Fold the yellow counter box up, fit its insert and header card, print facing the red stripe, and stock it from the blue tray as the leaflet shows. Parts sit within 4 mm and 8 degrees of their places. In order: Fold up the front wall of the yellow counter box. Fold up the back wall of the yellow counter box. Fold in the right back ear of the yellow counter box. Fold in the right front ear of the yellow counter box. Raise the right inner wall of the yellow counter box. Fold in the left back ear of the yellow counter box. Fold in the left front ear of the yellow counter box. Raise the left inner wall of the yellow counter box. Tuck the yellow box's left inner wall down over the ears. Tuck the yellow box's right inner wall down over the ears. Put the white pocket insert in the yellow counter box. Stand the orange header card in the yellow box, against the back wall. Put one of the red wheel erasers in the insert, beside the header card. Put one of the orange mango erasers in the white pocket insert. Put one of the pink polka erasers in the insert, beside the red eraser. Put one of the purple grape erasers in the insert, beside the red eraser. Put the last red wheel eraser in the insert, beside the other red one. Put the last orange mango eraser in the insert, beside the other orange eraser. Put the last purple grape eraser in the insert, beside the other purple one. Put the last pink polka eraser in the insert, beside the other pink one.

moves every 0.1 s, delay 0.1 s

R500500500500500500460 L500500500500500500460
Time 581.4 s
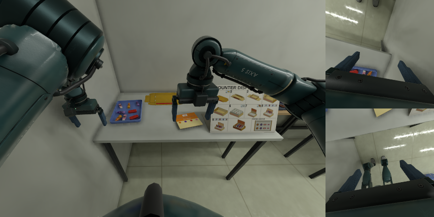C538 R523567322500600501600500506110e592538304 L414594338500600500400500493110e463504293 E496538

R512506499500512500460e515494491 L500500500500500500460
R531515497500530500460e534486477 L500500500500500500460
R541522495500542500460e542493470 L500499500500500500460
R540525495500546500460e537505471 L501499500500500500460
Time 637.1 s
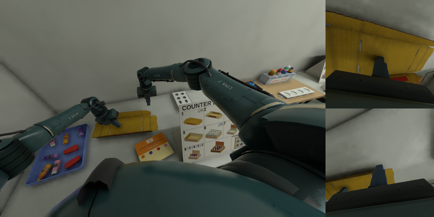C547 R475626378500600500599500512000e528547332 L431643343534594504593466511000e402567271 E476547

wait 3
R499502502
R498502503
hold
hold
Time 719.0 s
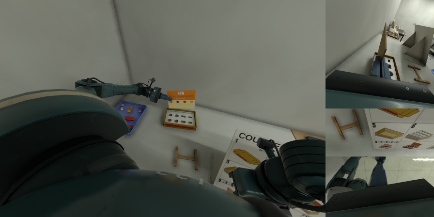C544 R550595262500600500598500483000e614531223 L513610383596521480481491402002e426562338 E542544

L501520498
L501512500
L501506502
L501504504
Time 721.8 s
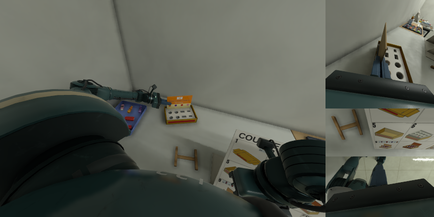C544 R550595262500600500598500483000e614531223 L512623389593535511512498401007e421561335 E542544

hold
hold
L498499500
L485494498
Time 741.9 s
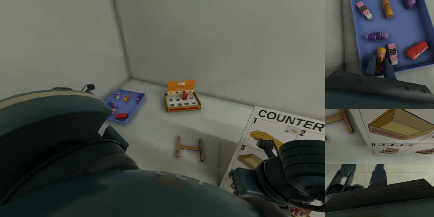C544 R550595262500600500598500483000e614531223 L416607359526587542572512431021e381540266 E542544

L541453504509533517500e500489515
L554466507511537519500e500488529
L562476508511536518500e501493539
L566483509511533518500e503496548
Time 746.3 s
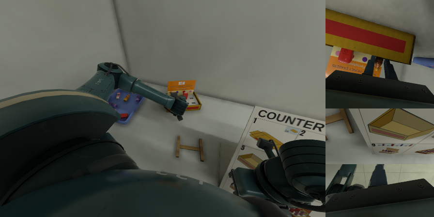C544 R550595262500600500598500483000e614531223 L510603378492548587400501491026e447546347 E542544

L467485485483503508507e462475494
L448495489474504509500
L435501490467505509500
L430504490466505508500
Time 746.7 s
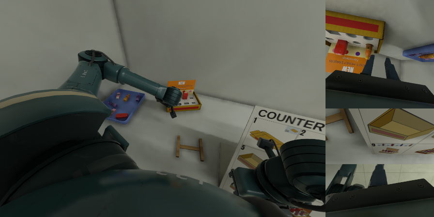C544 R550595262500600500598500483000e614530223 L494597371490570570401488497033e424538341 E542544

L430504489469505507500
L430505490471505506500
L430504490471505506500
L429505489469506505500
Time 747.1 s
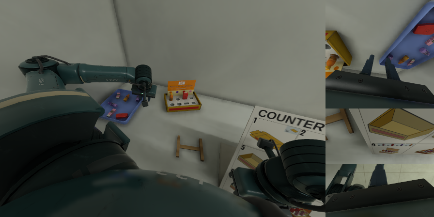C544 R550595262500600500598500483000e614530223 L465599367486593533403481512033e400541323 E542544

L430505488468507504500
L432507487464507503500
L438510486461508502500
L453515487461506501500
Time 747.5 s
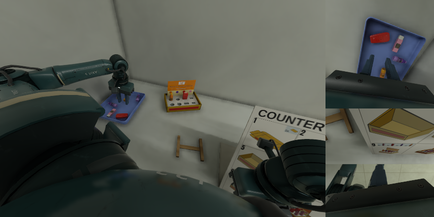C544 R550595262500600500598500483000e614530224 L437601362483598486406488531033e394541315 E542544

L470517490467503502500
L485511495480501502500
L495504499
hold
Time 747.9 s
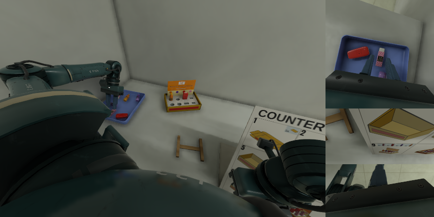C544 R550595262500600500598500483000e614530223 L425606358481585451407501537033e400540322 E542544

hold
L499514500
L498525500
L498522500
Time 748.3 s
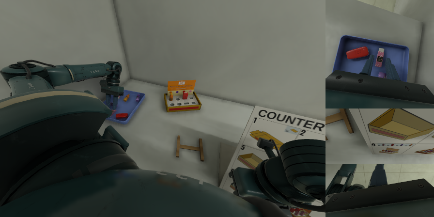C544 R550595262500600500598500483000e614530224 L425610358481585451407500537033e400541323 E542544

L500511501500501500476
L500504500
hold
hold
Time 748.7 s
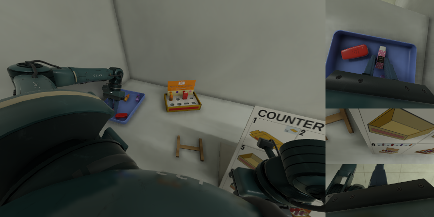C544 R550595262500600500598500483000e614530224 L425614359481585451407500537020e401541324 E542544

L500498500
L506476500501498501500
L516451501503497502500
L532447504512496502500
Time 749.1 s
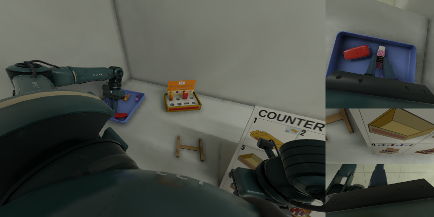C544 R550595262500600500598500483000e614530223 L427607358481585452407499536019e400540322 E542544

L547457507520494501500
L558468509524494501500
L564477510524494500500
L568484510523495499500
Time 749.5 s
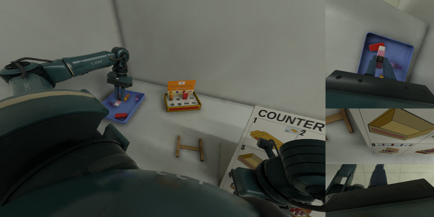C544 R550595262500600500598500483000e614530224 L444591361481594473405489528019e401540323 E542544

Re500500499 L568488510522495498500e528489525
L568492509521495498500e534487527
L569493510521496497500e542485528
L570496509520496497500
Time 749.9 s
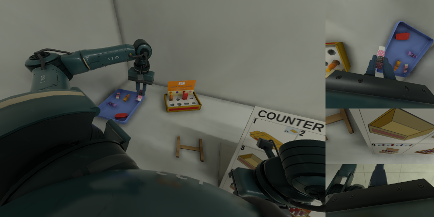C544 R550595262500600500598500483000e614531224 L476586365483598507403482515019e418534337 E542544

L569496509519496497500
L569498509520496496500
L569499509521496496500
L570501509523495495500
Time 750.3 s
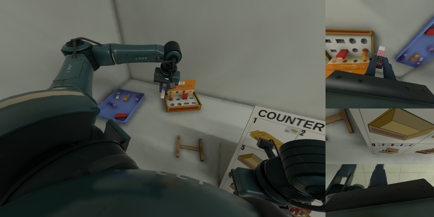C544 R550595262500600500598500483000e614531224 L505585369486593535401483504019e442530346 E542544

L568503509525495495500
L567507510530495493500
L561511510533495492500e567509496
L545518508530498493500e554513493
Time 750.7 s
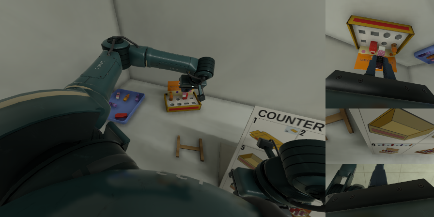C544 R550595262500600500598500483000e614530224 L534587373489573567401493492019e471532347 E542544

L526522505522500496500
L510516503512501499500
L502506502
L499501501501500500500
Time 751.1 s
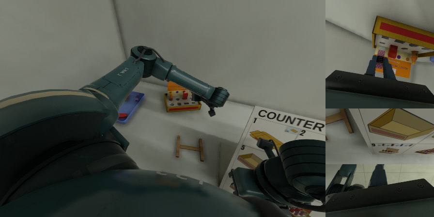C544 R550595262500600500598500483000e614531223 L544594375492553584400500491019e480536345 E542544

hold
hold
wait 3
L499500501
hold
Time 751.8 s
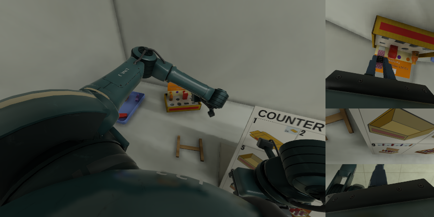C544 R550595262500600500598500483000e614531223 L544594375492553585400500490019e480536345 E542544

L500500500
hold
hold
L499506515492501504500
L498512528484502507500
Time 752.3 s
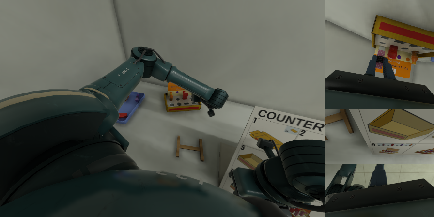C544 R550595262500600500598500483000e614531224 L544595377491556582400498491019e480536345 E542544

L497512527485502506500
L498510516491502503500
L500508506496501502500
L501507502
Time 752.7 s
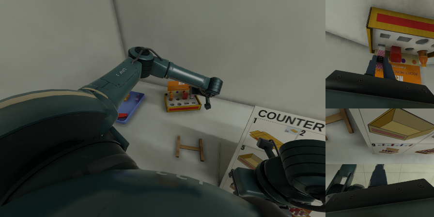C544 R550595262500600500598500483000e614531224 L543600385489568573401490494019e478537346 E542544

L503504503
L503502505501500499500
L501503501509499496500
L498504495517499492500
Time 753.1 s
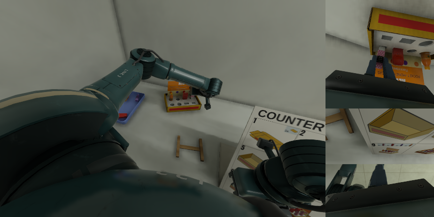C544 R550595262500600500598500483000e614531223 L544601386490564576401492493019e479538345 E542544

L498507493515500493500
L499507497508500496500
L500504499503500499500
hold
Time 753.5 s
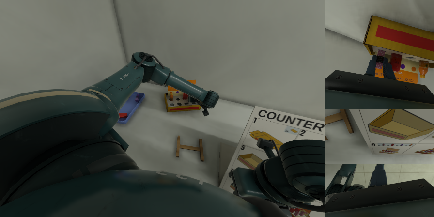C544 R550595262500600500598500483000e614531224 L543603384494553585400501492019e479541346 E542544

hold
L499501500
L498500500
L498501500
L499503500
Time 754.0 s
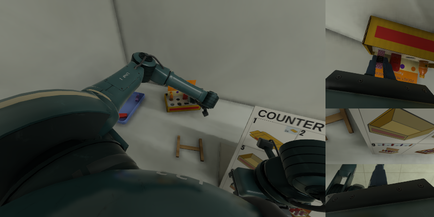C544 R550595262500600500598500483000e614531223 L543603384494553585400500492019e479541346 E542544

hold
hold
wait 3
L501499500
hold
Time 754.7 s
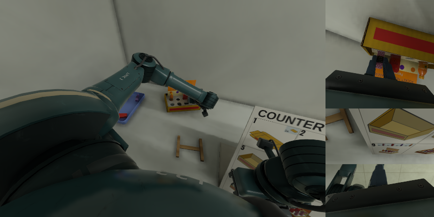C544 R550595262500600500598500483000e614531223 L543604384494553585400500492019e479541345 E542544

hold
hold
L500500500500500500515
L500501500500500500509
hold
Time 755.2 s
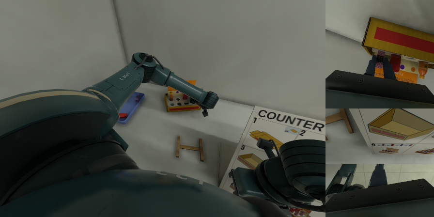C544 R550595262500600500598500483000e614531223 L543604384494553585400500492025e479541345 E542544

hold
L500493494
L501481484
L497465484499500500500
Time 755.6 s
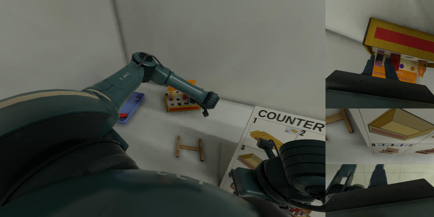C544 R550595262500600500598500483000e614531223 L543601381494553585400500492028e479539345 E542544

L487452493497500500500
L471452503488500500506
L453464508476500500500
L441477510470501499500
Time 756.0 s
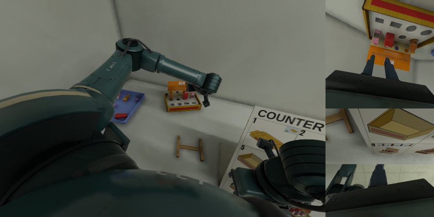C544 R550595262500600500598500483000e614531224 L532583381493567574400499492034e462529348 E542544

L436488510471501499500
L434494510472501499500
L433498511473501499500
L433502511475500499500
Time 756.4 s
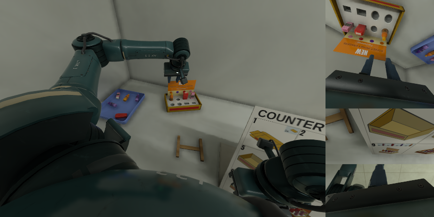C544 R550595262500600500598500483000e614531223 L505579385496591540400498495034e434529344 E542544

L433505510475500499500
L434508509474501499500
L435513508472501499500
L441519507471501499500
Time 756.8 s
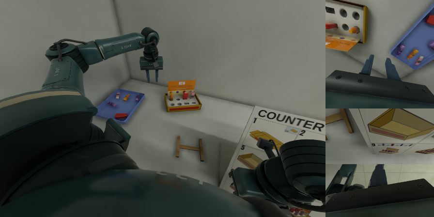C544 R550595262500600500598500483000e614531223 L477582389498600503400498496034e421533339 E542544

L451525504471502499500
L460530502472502499500
L472536501475501499500
L482540500480500499500
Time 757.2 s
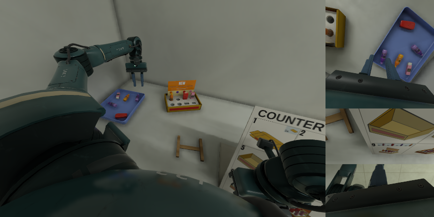C544 R550595262500600500598500483000e614531223 L460594390501593463400500498034e428537343 E542544

L490537499487500500500
L495529500
L499516500499500500500
hold
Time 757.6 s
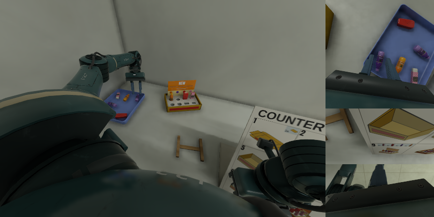C544 R550595262500600500598500483000e614531223 L457606390501587451400500498034e437543345 E542544

L500501501
hold
hold
L499511502500505500500
L499521503500509501500
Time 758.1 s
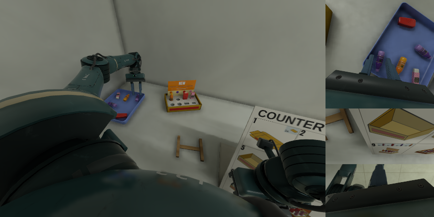C544 R550595262500600500598500483000e614531224 L457606390501588452400500499034e438544346 E542544

L499517502500507501500
hold
hold
hold
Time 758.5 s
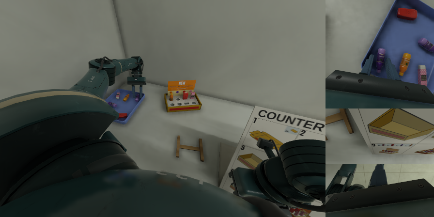C544 R550595262500600500598500483000e614531224 L456612391496588452400500507034e441546346 E542544

hold
L500502500
L500505500
L501506501
L501506501
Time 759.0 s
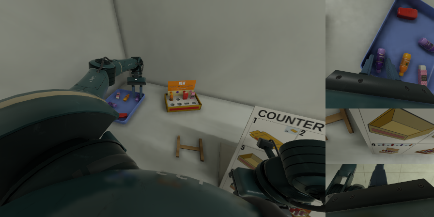C544 R550595262500600500598500483000e614531224 L456613391496588452400500507034e442547346 E542544

L500506500
L499506500
L500500500
hold
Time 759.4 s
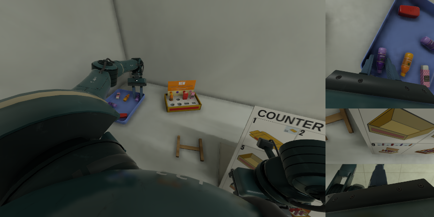C544 R550595262500600501598500483000e614531224 L456614392497588452400500507034e443548347 E542544

hold
hold
hold
L499500500
L499500500500500500476
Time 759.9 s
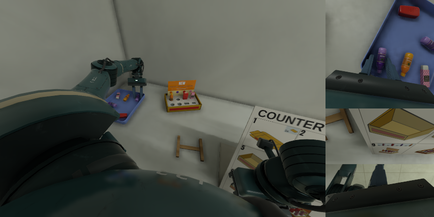C544 R550595262500600500598500483000e614531224 L457614391496588452400500507034e443547347 E542544

hold
hold
hold
hold
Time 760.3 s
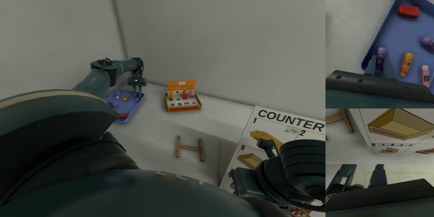C544 R550595262500600500598500483000e614531223 L456614391496588452400500507021e443547347 E542544

hold
L502485499500499500500
L506459497500498500500
L512448496505498500500
L518459496513498501500
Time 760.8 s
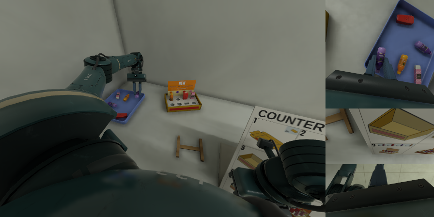C544 R550595262500600500598500483000e614531224 L459601390497589454400499505021e436540345 E542544

L522472496518499502500
L525476496520499501500
L536478493524498501500
L549480489530497501500
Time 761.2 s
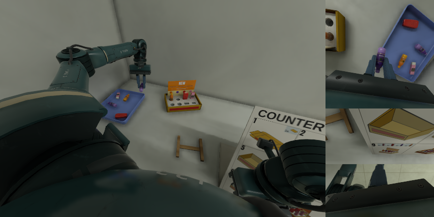C544 R550595262500600500598500483000e614531223 L468591388496597478400496503021e426536341 E542544

L559484486532497501500
L563488485532498500500
L564494485533498500500e525493511
L564498484535497500500e539492515
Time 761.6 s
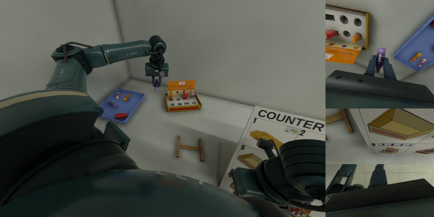C544 R550595262500600500598500483000e614531224 L492585383494597525400494497021e425534341 E542544

L561504485538497500500
L555510487541497500500
L542519491539498499500
L526527495531500499500
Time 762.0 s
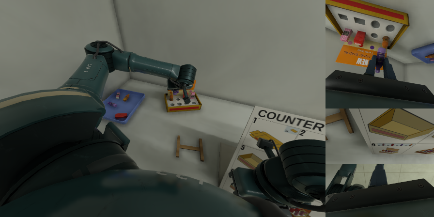C544 R550595262500600500598500483000e614531224 L517588376491568573400497491021e445533347 E542544

L512523498520501499500
hold
hold
hold
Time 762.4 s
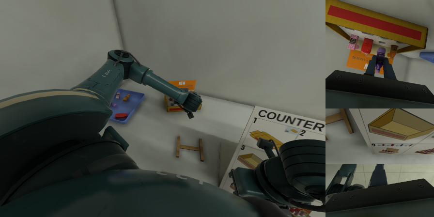C544 R550595262500600500598500483000e614531224 L521595376493549587400500491021e459540349 E542544

L499508514491500499500
L498515527484499498500
L498514523486499498500
L499510510493500499500
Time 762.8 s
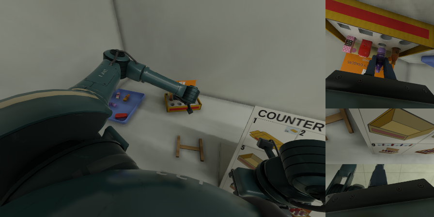C544 R550595262500600500598500483000e614531223 L521600383493562578400501490021e455539348 E542544

L500507502
L500506501
L500504502
L500503503503500501500
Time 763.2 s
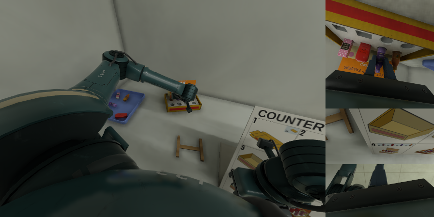C544 R550595262500600500598500483000e614531223 L521603384493563577400501490021e455540348 E542544

L500504500508500501500
L500506497512500501500
L500504497509500501500
L501501498
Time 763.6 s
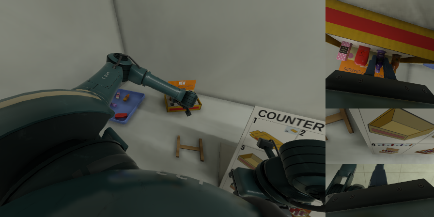C544 R550595262500600500598500483000e614531223 L521604384492554584400501491021e457542348 E542544

hold
L500500500500500500500
hold
L500503499502497500500
L500506498504494500514
